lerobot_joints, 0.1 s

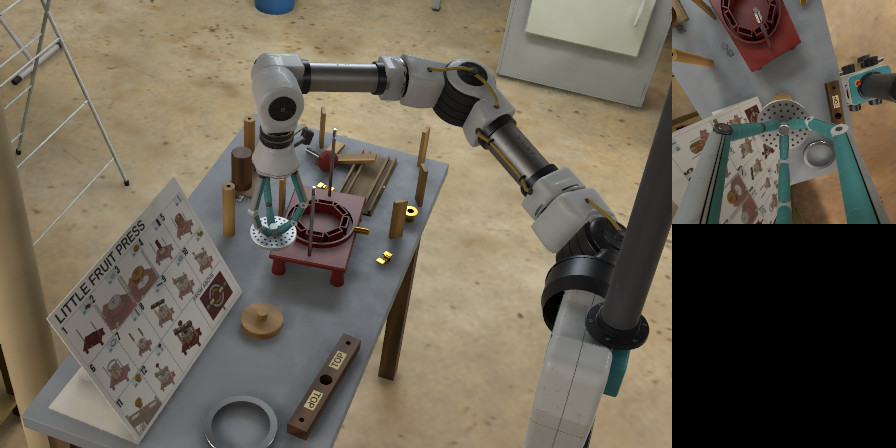R joints 113 37 -100 74 -75 96 85, 612 -173 262, 0 0 -100, -66 75 0, 13, tips 0 -13 199, 11 6 199, -11 6 199. Torso joints 333. Base. Camera 103 976 1378, 24 -71 -66, -92 -37 7
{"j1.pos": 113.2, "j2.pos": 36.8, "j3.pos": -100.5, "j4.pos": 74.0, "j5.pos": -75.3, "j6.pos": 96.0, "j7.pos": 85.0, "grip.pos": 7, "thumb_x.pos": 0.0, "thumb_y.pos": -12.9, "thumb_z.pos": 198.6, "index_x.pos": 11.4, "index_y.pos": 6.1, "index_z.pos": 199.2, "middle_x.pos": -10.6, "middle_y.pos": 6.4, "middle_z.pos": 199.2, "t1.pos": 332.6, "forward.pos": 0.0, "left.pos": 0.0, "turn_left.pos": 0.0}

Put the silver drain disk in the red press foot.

{"j1.pos": 116.8, "j2.pos": 41.9, "j3.pos": -100.3, "j4.pos": 70.0, "j5.pos": -75.7, "j6.pos": 101.3, "j7.pos": 76.7, "grip.pos": 0, "thumb_x.pos": 0.0, "thumb_y.pos": -3.0, "thumb_z.pos": 195.2, "index_x.pos": -2.6, "index_y.pos": -1.5, "index_z.pos": 193.7, "middle_x.pos": 2.6, "middle_y.pos": -1.5, "middle_z.pos": 193.7, "t1.pos": 332.5, "forward.pos": 0.0, "left.pos": -0.1, "turn_left.pos": 0.0}
